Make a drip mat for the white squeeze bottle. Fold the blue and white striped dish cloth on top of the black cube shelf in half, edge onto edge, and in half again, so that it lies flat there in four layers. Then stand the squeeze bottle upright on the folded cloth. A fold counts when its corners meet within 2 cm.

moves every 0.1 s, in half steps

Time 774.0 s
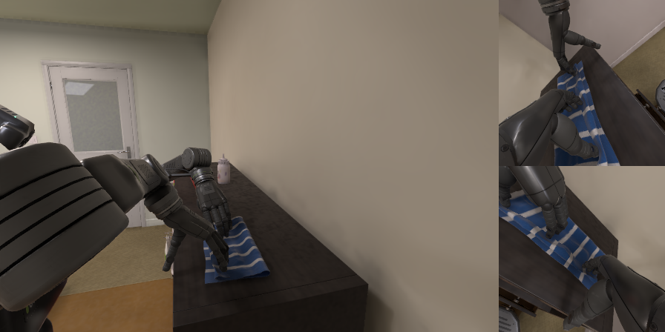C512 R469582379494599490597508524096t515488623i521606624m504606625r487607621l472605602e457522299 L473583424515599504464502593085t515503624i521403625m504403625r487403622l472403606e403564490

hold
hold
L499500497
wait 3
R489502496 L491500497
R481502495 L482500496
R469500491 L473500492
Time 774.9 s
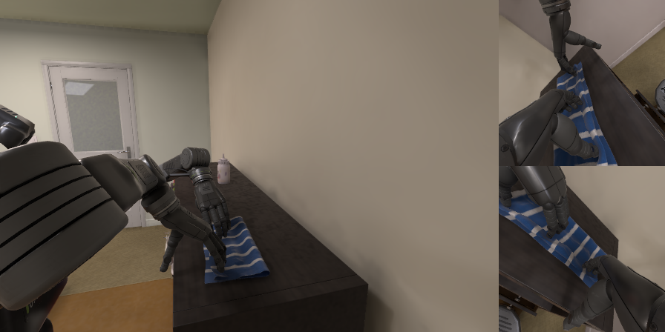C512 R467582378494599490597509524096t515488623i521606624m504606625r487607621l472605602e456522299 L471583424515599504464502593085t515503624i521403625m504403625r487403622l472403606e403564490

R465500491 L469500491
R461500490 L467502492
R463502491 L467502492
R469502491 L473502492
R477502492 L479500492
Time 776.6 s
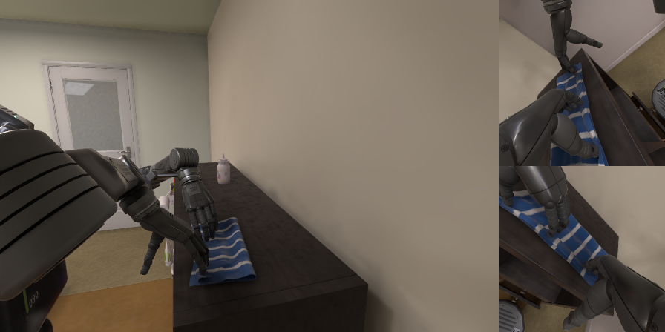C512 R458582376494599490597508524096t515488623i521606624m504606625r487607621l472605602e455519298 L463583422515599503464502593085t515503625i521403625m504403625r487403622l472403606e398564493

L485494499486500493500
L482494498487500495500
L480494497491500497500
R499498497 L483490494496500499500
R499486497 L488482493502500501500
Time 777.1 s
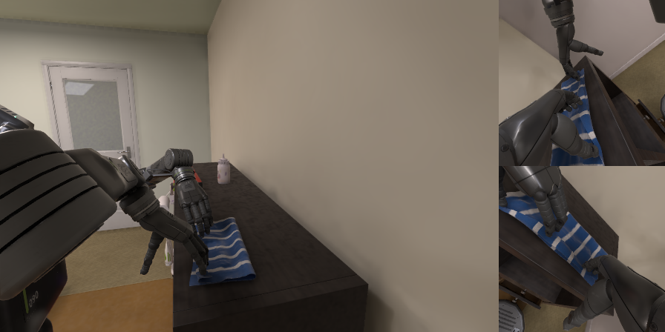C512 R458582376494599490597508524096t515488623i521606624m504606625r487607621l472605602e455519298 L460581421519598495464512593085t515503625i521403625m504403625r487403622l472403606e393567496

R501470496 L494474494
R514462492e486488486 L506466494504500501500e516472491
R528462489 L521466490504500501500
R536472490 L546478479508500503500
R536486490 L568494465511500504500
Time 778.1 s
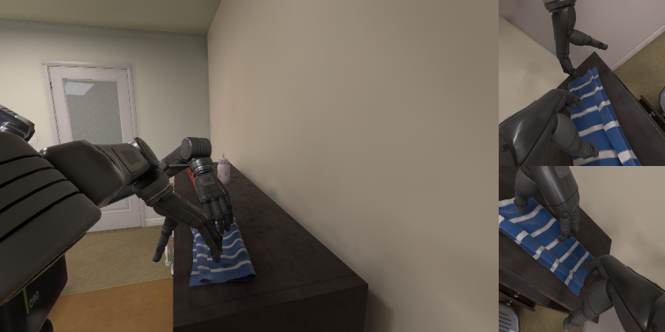C512 R466573374493599490597509524096t515488623i521606624m504606625r487607621l472605602e453519294 L474574414515599504464502593085t515503625i521403625m504403625r487403622l472403606e410558485

hold
L498502499
hold
hold
L500502500
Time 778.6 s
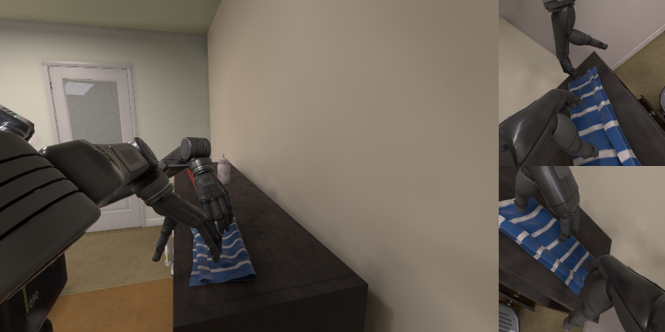C512 R466573374494599490597509524096t515488623i521606624m504606625r487607621l472605602e453519294 L474574414515599504464502593085t515503625i521403625m504403625r487403622l472403606e410558485

hold
hold
hold
R501502498t500502501i500493501m500497500r500497500l500498501 L497502501499492502500t500498500i500504500m500503500r500501500l500502501
R504502499t500508501i500488501m500492500r500491500l500494503 L496502505499484502500t500492500i500510500m500509500r500507500l500507503
R511502500503500499500t500512501i500486501m500488500r500487500l500492504 L494502511497472501500t500489500i500514500m500512500r500511500l500511503
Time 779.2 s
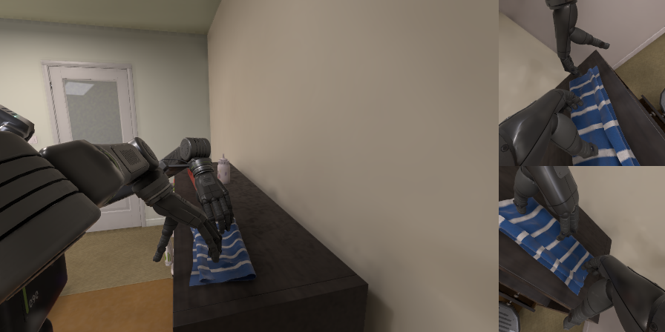C512 R466573374494599490597509524095t515490624i521598625m504603625r488602621l472602604e453519294 L474575415514599505460501592077t515500625i521408625m504407625r487405622l472406607e409558485

R515502501t500513501i500488500m500488500r500487500 L493500514497466503500t500489500i500513500m500512500r500511500l500511502e475486516
R516502502503502497500i500488500m500488500r500487500l500496502 L493500519497460503500t500489500i500513500m500512500r500511500l500511500
R518504502503502497500i500488500m500488500r500488500l500493503 L494500521497458503500t500490500i500512500m500512500r500511500l500511500
R519504501503502497500t500503498i500488500m500488500r500488500l500488503 L492502521496456505500t500490500i500512500m500512500r500512499l500511500
R519504501504502499500t500508499i500488500m500488500r500488500l501485502 L492502521496456505500t500490500i500504500m500510500r500513499l500506500
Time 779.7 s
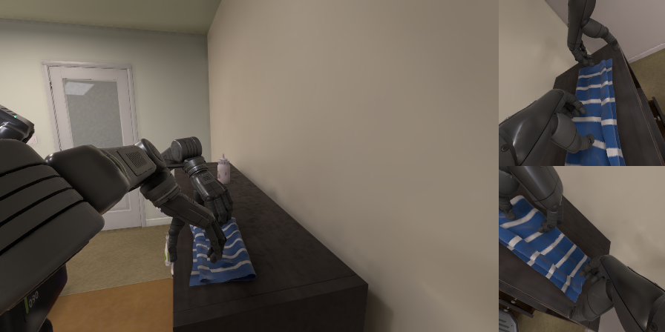C512 R470574375495600492597507524060t515504625i521578625m504582625r488581621l472589609e454521293 L473574419510599506433503574040t515483625i521430625m504427625r487424622l472425609e404555489

R519504501t500510500i500488500m500488500r500488500l500487500 L493502519496456505500t500490500i500504500m500505500r500505500l500504500
R519504501503502497500t500512500i500495500m500488500r500490500l500490500 L493502519497456503500t500499500i500502500m500501500r500505500l500504500
R519504501503500497500t500511500i500496500m500495500r500495500l500490500 L493502519497456503500t500495498i500506499m500503499l500503500
R517504500503500497500t500511500m500496500r500497500l500495500 L492502521497456503500t500499500i500499500m501500500
R517504500503500499500t500501500m500499500r500499500l500496500 L492500521496456505500t500495499i500501500m500501500e486480503
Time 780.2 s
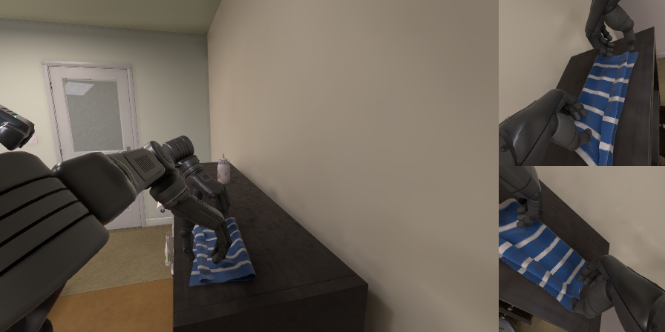C512 R475574375496600495597505523033t515520624i521567626m504569625r488568621l472571609e455523293 L471575424505600505413502549025t515474624i521435625m504434625r487433621l472431609e400553490

R516504502503502497500t500504499i500496499m500496499 L494500521496456505500t500492499i500502500m500501500
R518502502505502498500t500504500i500500499m500499500 L495500519496456505500t500501500i500499500m499500500
R518502502t500504500i500499500 L493502519497456503500t500498500i500501500m500501500
R519504501503502499500t500507499i500498500m500499500 L493502519497456503500t500503501i500498500m500499500
R517504500503502497500t500501500i500502501m500501500e500500500 L492502521497456503500
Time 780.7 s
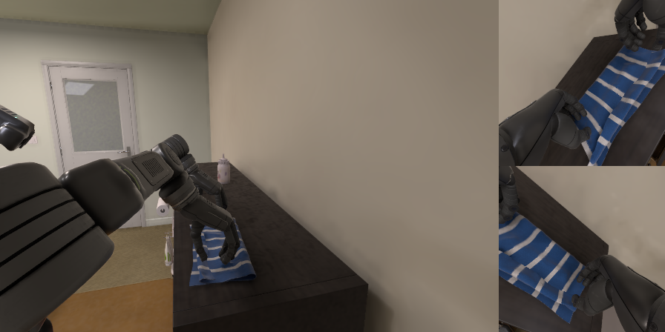C512 R480575376497600497598503522023t515527624i521564625m504566625r488567621l472569609e457525292 L470575430500600502401500510021t515471624i521435625m504434625r487433621l472431609e398549490

R517504500t499500500i500502500e499500497 L493502519496458505500
R517502500503500497500m500501500e499500497 L493502519499460504500
R513504500503500499500 L495502513499468504500
R508504501 L497502509499478502500
R503512499 L496510505499488502500m500501500
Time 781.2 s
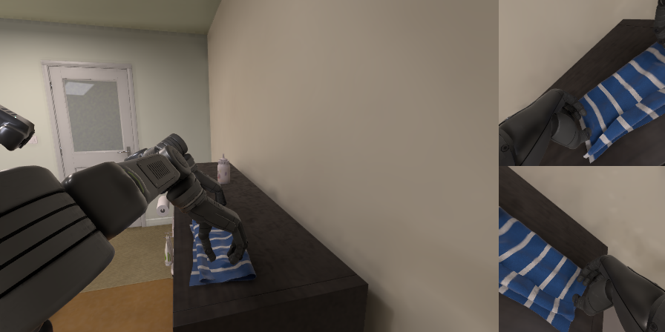C512 R484575377499600499598501521024t515527624i521566625m504567625r488567621l472569609e457525292 L469575434497600499402497481024t515472624i521433625m504433625r487433621l472431609e399547489

R501520498 L497520501
R498530499 L496532499
R498534499 L498536499
R496532499 L498532499
R496526499 L498526499
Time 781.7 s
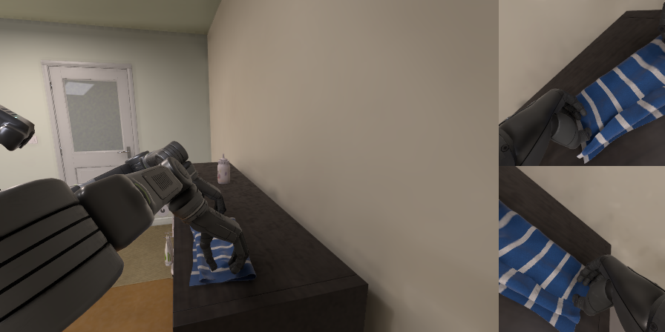C512 R484581377499600499598501521024t515527624i521566625m504567625r488567621l472569609e458527292 L469581434496600499402496479024t515472624i521433625m504434625r487433621l472431609e399550490

R499520497 L499518497
R499514497 L498514499
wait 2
Rt501500501 Li500500501
R498506499i500501501 Lm500499501
hold
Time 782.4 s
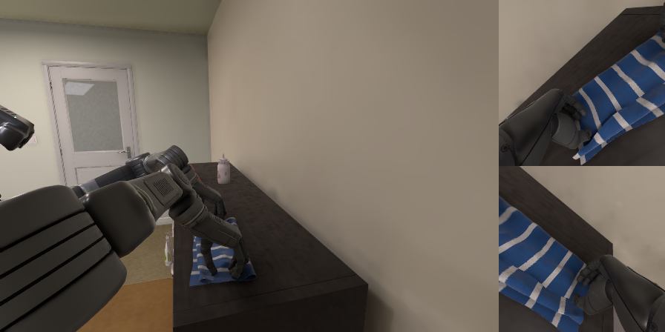C512 R484584377499600500598501521023t515527625i521566625m504566625r488567621l472569609e459528292 L469583434497600499402497479024t515472624i521434625m504434625r487433621l472431609e399551491

R496508499501500498500t501493500i500508501m500507501r500506500l500506500 L496504499500500500500t500506500i500494500m500493500r500494500l500494500
R492508497502500494500t501486499i500515500m500514500r500511500l500511500 L494506498501500498500t500512500i500486500m501486500r500488500l500489500
R491508497503500492500t501484499i500517499m500513500r500510500 L492506497t500516500i500479499m501479499r500484500l500486500
R491508497t501484500i500515499m500510500 L491506497501500498500t500517500i500474498m501475498r500485500l501486500e492496504
R491508497t500488500i500504500m500504500 L492504497t500513500i500477498m500477498r500488500l501490499e496494501
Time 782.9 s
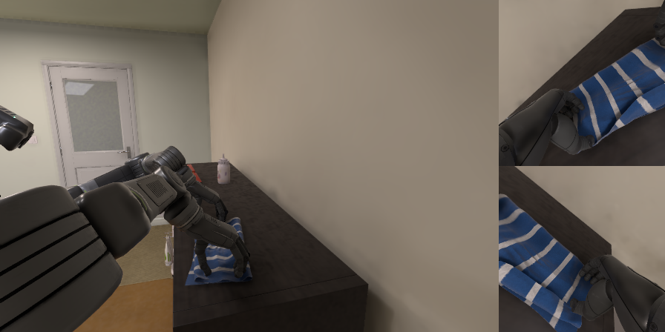C512 R483584377503600501598497521049t516517623i521583625m504580625r488578622l472580610e459528291 L468584434498600500402498479061t515489625i521413625m505413624r487417622l472414610e398551491

R491508497497500501500t499491500i500497500m500499500 L494504498499500502500t500509500i500483498m500484499e496492501
R491508497t499503501i500497501m500499500r500498500l500499500 L494502498499500504500t500504500i500495500l500497499e497496501
R491508497t499511500i500496500m500498500 L492502499t500501500i500507502m499498501
R491508497500500500500t499516499i500495500m500497500 L490502498i500511502m499502501
L490502498500500500500i500509501m499505501
